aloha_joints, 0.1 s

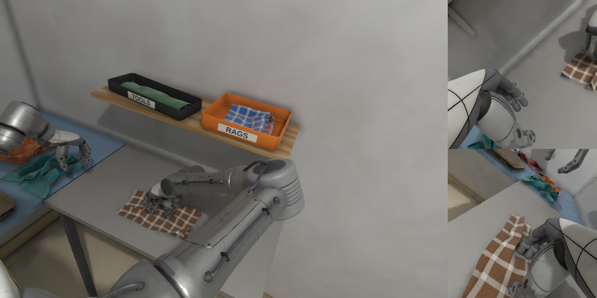R joints 87 39 -105 103 104 -20 -24, 575 18 17, 0 3 -100, -2 100 3, 50, tips 13 18 134, 25 83 135, 7 83 135, -11 84 132. L joints 70 92 -90 140 44 -50 74, 517 312 151, -6 0 -100, -98 17 6, 42, tips 14 -22 134, 25 -80 135, 7 -80 135, -12 -80 131. Torso joints 700. Base. Camera 62 -352 752, 78 25 -57, 38 -91 13
[1.226, 1.612, -1.572, 2.451, 0.763, -0.880, 1.294, 0.40, 0.014, -0.022, 0.134, 0.025, -0.080, 0.135, 0.007, -0.080, 0.135, -0.012, -0.080, 0.131, 1.517, 0.674, -1.834, 1.791, 1.810, -0.356, -0.424, 0.48, 0.013, 0.018, 0.134, 0.025, 0.083, 0.135, 0.007, 0.083, 0.135, -0.011, 0.084, 0.132, 0.700, 0.000, 0.000, 0.000]

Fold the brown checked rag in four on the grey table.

[1.228, 1.611, -1.572, 2.450, 0.766, -0.881, 1.292, 0.41, 0.014, -0.021, 0.134, 0.025, -0.080, 0.135, 0.007, -0.079, 0.135, -0.012, -0.080, 0.131, 1.499, 0.678, -1.824, 1.787, 1.819, -0.357, -0.446, 0.38, 0.014, 0.023, 0.134, 0.025, 0.078, 0.135, 0.007, 0.078, 0.135, -0.011, 0.079, 0.132, 0.699, 0.000, 0.000, 0.000]
